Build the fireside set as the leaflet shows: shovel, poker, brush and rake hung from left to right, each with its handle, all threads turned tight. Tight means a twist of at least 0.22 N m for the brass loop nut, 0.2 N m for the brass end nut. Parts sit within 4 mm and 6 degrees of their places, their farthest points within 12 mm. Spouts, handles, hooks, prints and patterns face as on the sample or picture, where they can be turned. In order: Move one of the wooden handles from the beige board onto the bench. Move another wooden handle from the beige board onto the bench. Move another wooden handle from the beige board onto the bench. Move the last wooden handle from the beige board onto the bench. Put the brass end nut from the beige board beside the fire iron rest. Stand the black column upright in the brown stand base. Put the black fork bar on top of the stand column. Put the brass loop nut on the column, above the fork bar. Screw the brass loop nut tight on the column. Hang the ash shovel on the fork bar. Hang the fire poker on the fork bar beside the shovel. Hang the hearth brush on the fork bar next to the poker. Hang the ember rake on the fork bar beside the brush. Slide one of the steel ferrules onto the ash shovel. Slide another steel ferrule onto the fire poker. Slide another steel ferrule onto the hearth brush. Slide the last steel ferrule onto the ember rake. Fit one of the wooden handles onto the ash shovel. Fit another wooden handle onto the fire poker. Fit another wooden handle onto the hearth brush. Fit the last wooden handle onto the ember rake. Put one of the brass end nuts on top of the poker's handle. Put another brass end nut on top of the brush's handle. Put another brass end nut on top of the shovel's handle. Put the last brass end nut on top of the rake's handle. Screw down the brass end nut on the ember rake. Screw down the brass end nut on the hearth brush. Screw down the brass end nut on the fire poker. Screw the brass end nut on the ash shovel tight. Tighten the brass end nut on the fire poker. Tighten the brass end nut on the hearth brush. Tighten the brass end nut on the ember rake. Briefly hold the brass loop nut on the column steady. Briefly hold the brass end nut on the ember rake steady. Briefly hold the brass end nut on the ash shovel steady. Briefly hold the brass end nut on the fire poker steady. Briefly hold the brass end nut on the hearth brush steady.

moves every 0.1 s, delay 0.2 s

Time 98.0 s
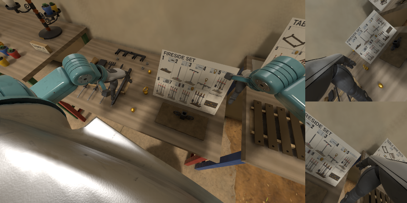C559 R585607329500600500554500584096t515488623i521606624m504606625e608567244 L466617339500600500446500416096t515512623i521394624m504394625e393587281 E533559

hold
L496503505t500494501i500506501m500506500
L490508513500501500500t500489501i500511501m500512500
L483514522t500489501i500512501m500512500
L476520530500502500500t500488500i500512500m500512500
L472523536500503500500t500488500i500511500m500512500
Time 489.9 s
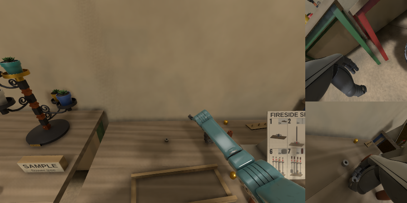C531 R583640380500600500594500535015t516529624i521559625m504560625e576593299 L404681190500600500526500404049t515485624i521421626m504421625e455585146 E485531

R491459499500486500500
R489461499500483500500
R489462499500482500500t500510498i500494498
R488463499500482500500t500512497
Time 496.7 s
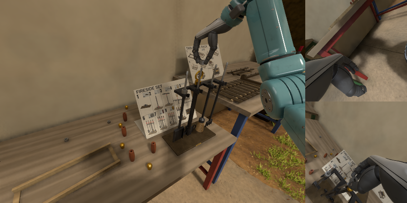C531 R548529377502600503437499577015t515530624i522559625m503561626e578534315 L404681190500600500527500404049t515485624i521421626m504421625e455585146 E485531

R501505501501500502500
R502510501502500503500
R502511501
R501509500500500501500
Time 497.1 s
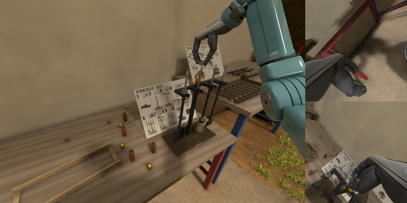C531 R548530377500600504437497577015t515530624i522559625m503561626e578536315 L404681190500600500527500404049t515485624i521421626m504421625e455585146 E485531

R500507500t501508498i499496498m501495497
R501507500
hold
hold
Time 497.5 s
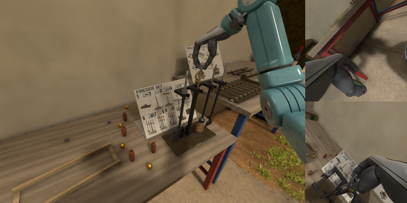C531 R549534377499600505437496577015t516530624i521559625m504560625e580540315 L404681190500600500527500404049t515485624i521421626m504421625e455585146 E485531

hold
R500509500
R500520501
R500528501
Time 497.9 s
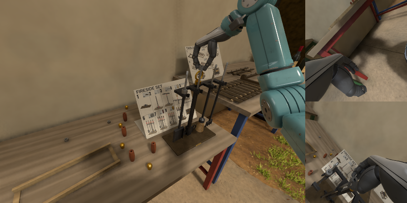C531 R549535377499600505437496577015t516530624i521559624m504560625e581541315 L404681190500600500527500404049t515485624i521421626m504421625e455585146 E485531

R500531501
R500531500
R500528500
R500521500
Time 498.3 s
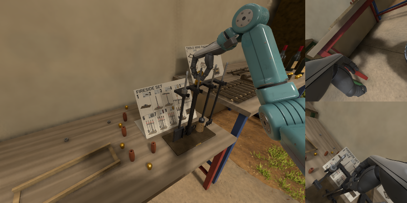C531 R549547378499600505437496577015t516529624i521559624m504560625e583550314 L404681190500600500527500404049t515485624i521421626m504421625e455585146 E485531

R500515500t499506498i500497499m500497499
R500508500t500502500i500499500m500499500
Rt500499500i500501500m500501500
Rt500499500i500502500m500501500
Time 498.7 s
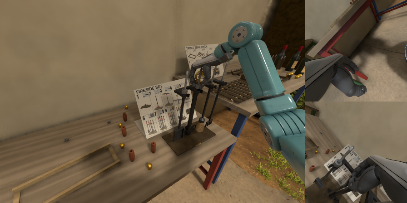C531 R549555378499600505437496577015t516529624i521559624m504560625e586558312 L404681190500600500526500404049t515485624i521421626m504421625e455585146 E485531

Rt500498500i500502500m500502500
Rt500498500i500503500m500502500
Rt500495500i500506500m500507500
Rt500494500i500509501m500509500
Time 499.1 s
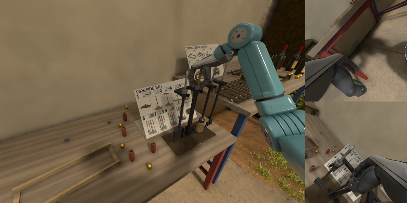C531 R549555378499600505437496577019t516527624i521561624m504562625e586558312 L404681190500600500527500404049t515485624i521421626m504421625e455585146 E485531

Ri500508501m500508500
Rt500498500
Ri500503500
hold
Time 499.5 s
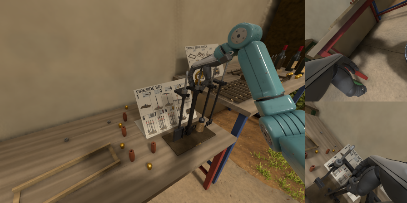C531 R549555378499600505437496577034t515521624i521570625m504571625e586558312 L404681190500600500527500404049t515485624i521421626m504421625e455585146 E485531

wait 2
R500489500
R500476500
R500462499
R499453499
